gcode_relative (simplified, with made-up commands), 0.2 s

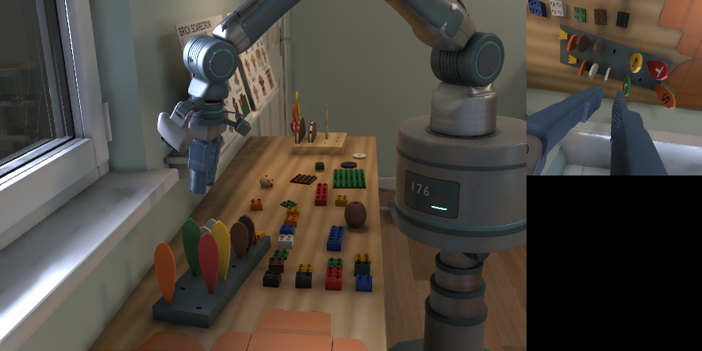R 699 -171 206, 8 -16 -98, 88 48 -1, 19. Base. Camera 1299 702 569, -63 -71 -31, -74 67 -4

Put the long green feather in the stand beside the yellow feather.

G91 G1 X20.4 Y10.9 Z-13.6
